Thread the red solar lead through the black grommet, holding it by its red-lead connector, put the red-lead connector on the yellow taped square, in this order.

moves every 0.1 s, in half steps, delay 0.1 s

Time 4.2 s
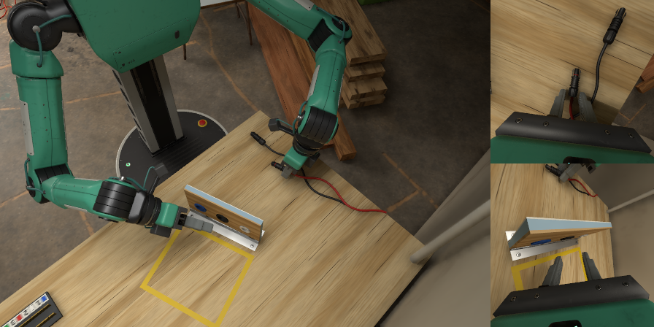C560 R477700323579562497557426465039e366717362 L529719370479598500555512583027e560676461

hold
L500498502500498500473
hold
hold
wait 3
L498472502
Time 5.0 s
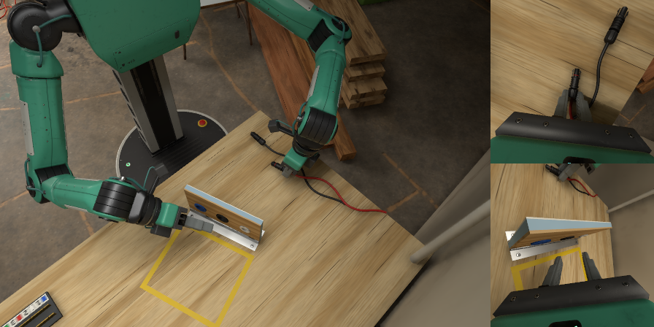C560 R477700323579562497557426465039e366717362 L529719370479598499554512583016e560677461

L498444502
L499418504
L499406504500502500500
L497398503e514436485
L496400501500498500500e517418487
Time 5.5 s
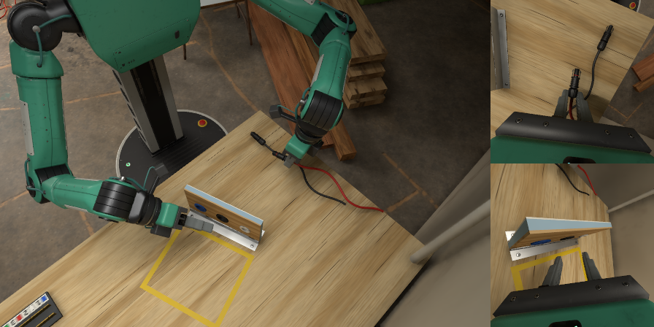C560 R477700323579562497557426465039e366717362 L529703370479598499555512583016e562670459

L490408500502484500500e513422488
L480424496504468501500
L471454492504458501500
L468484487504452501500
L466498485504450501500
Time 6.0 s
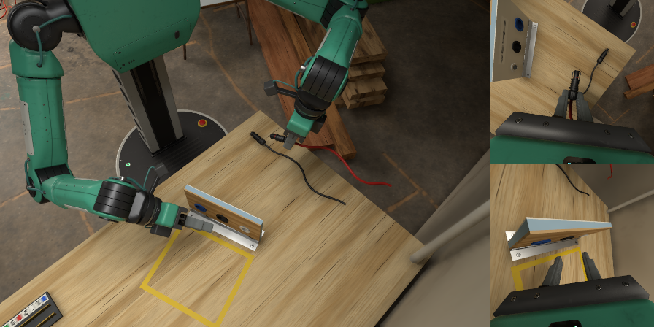C560 R477700323579562497557426465039e366717362 L525682369479598497536511593016e564654455

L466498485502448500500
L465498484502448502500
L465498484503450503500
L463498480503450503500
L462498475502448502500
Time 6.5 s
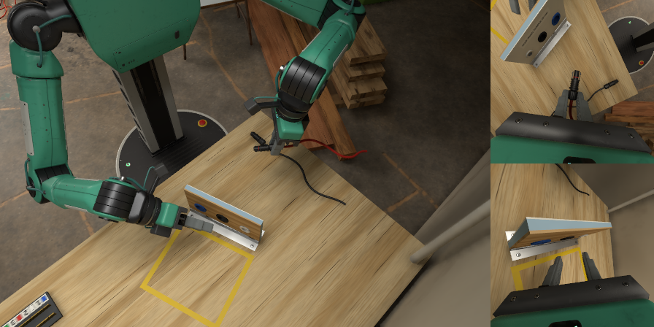C560 R477700323579562497557426465039e366717362 L516681364481598491488507599016e562654451

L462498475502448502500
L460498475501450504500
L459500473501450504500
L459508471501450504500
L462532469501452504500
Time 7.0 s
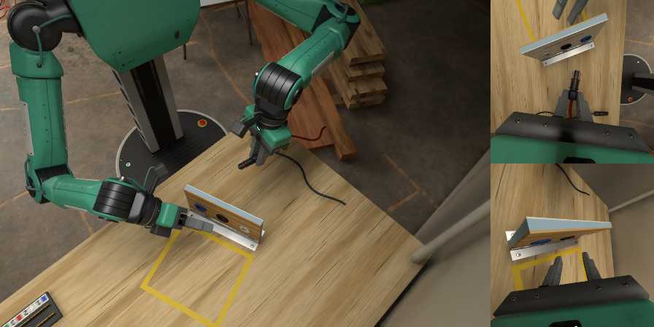C560 R477700323579562497557426465039e366717362 L505682356484597484442504581017e557654443

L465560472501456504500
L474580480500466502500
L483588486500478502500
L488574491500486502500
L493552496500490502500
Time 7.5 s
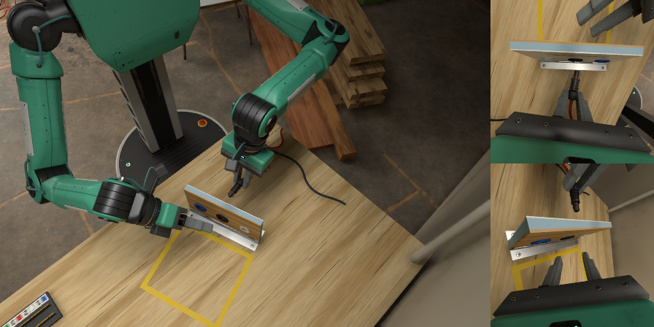C560 R477700323579562497557426465039e366717362 L497699349487597480417500556017e551663438

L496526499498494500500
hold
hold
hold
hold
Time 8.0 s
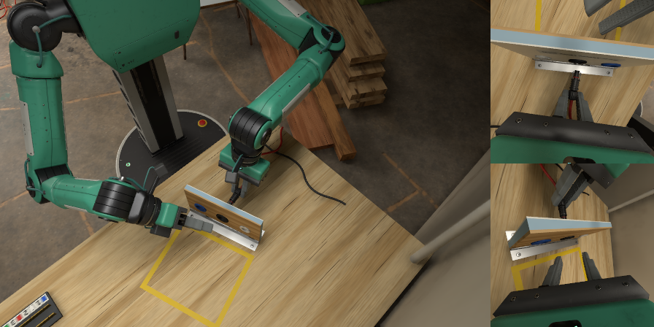C560 R477700323579562497557426465039e366717362 L496706348488597479414501552017e550667438

hold
L501496504
hold
L502498502
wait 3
L498498500502500500500
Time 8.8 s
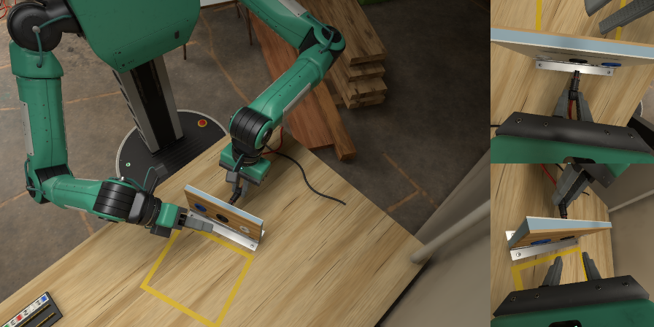C560 R477700323579562497557426465039e366717362 L496706348488597479414501552017e550667438

L495500495
L495500493
L495500493
L495500493
L495502493
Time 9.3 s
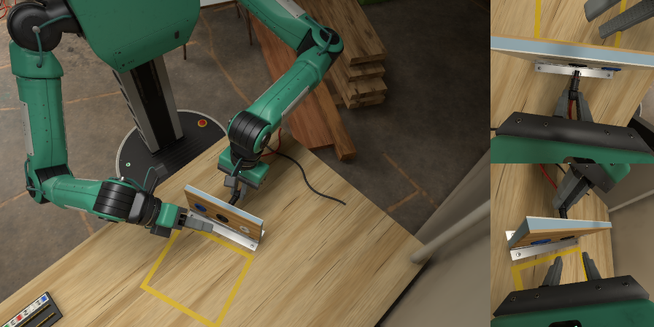C560 R477700323579562497557426465039e366717362 L495707346488597480414500552017e549667437

L495500493
L495500495
L493498494
L493498492
L495498493
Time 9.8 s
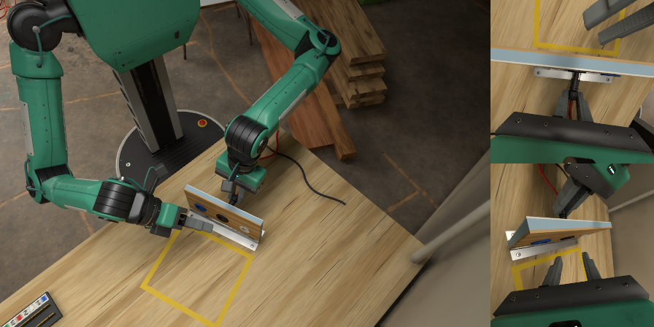C560 R477700323579562497557426465039e366717362 L494707344488597480414500552017e547667435

L495498493
L495498495
L493498494
L493498492
L495498493
